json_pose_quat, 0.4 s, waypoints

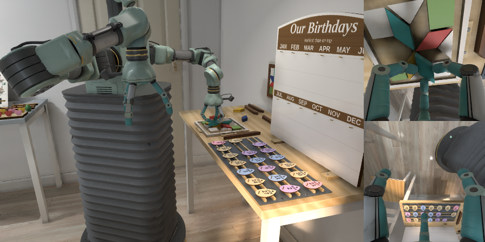R 276 -354 257, 0 0 -100, 0 100 0, 142, tips 0 -82 147, 71 41 147, -71 41 147. L 383 237 44, 1 -1 -100, 78 -62 1, 32, tips 0 27 133, 20 -12 133, -18 -11 133. Base. Camera 605 -1030 468, -28 91 -31, 96 28 -4
{"right": {"position": [0.276, -0.354, 0.257], "rotation": [0.001, 0.000, -1.000, -0.001], "gripper": 0.142, "thumb": [0.000, -0.082, 0.147], "index": [0.071, 0.041, 0.147], "middle": [-0.071, 0.041, 0.147]}, "left": {"position": [0.383, 0.237, 0.044], "rotation": [0.004, 0.901, 0.433, 0.001], "gripper": 0.032, "thumb": [0.000, 0.027, 0.133], "index": [0.020, -0.012, 0.133], "middle": [-0.018, -0.011, 0.133]}, "base": [0.000, 0.000, 0.000]}

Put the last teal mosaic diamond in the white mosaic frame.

{"right": {"rotation": [0.001, 0.000, -1.000, 0.000]}, "left": {"position": [0.382, 0.238, 0.029], "rotation": [0.005, 0.902, 0.431, 0.001], "gripper": 0.016, "thumb": [0.000, 0.023, 0.131], "index": [0.020, -0.009, 0.132], "middle": [-0.018, -0.009, 0.132]}}
